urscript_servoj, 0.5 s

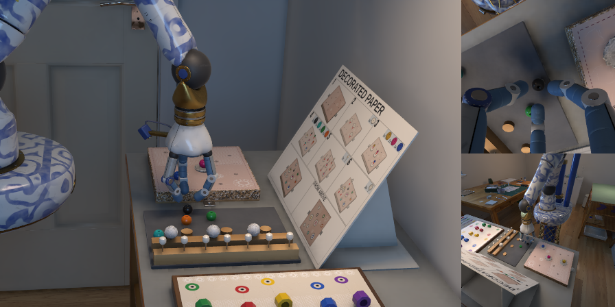R joints -32 37 -37 121 39 35 -69, 447 6 834, 0 0 -100, 82 58 0, 28, tips 0 -22 146, 19 11 147, -19 11 147. Torso joints 522. Base. Camera 254 -1365 1474, 18 91 -37, 98 -18 5
servoj([-0.5595, 0.6403, -0.6505, 2.1147, 0.6869, 0.6089, -1.1982])
rq_move(205)
set_thumb([0.000, -0.022, 0.146])
set_index([0.019, 0.011, 0.147])
set_middle([-0.019, 0.011, 0.147])
set_torso([0.522])
set_base([0.000, 0.000, 0.0000])

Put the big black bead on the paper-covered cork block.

servoj([-0.5047, 0.6983, -0.5810, 2.1065, 0.7413, 0.5512, -1.2409])
